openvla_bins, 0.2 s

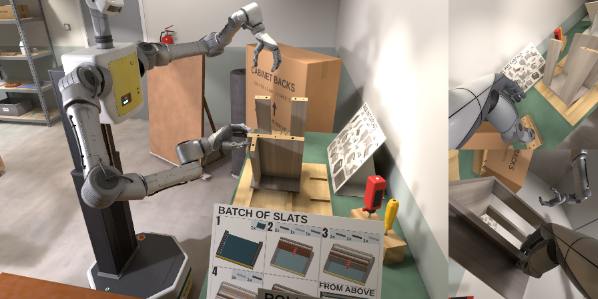R 94 -29 1169, 94 16 -29, 31 -77 56, 9, tips 17 42 134, 24 68 135, 7 68 135, -12 66 131. L 182 -376 1438, -14 86 48, -91 -30 28, 67, tips 12 -9 134, 25 -93 135, 7 -93 136, -12 -93 132. Base. Camera 1509, -3 -89 -45

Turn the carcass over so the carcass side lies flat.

135 109 156 101 126 134 0 128 128 128 128 128 128 128 128 129 128 128 128 128 128 129 128 128 128 166 128 128 128 128 128 128 128 128 128 128 128 128 128 128 128
